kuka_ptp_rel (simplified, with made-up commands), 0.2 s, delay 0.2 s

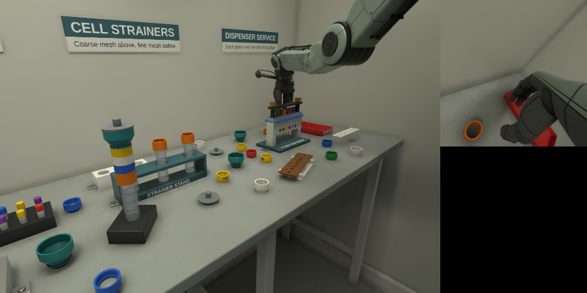R joints 0 43 50 -24 -63 41, 835 -52 97, -1 0 -100, 81 -58 0, 54, tips 19 20 149, 31 93 150, 8 93 150, -14 48 79. Torso joints 712. Base. Camera -181 452 320, 92 -20 -33, -22 -98 -3

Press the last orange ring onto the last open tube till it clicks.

PTP_REL {A1 -1.57, A2 0.17, A3 -3.52, A4 -1.47, A5 2.27, A6 3.07}
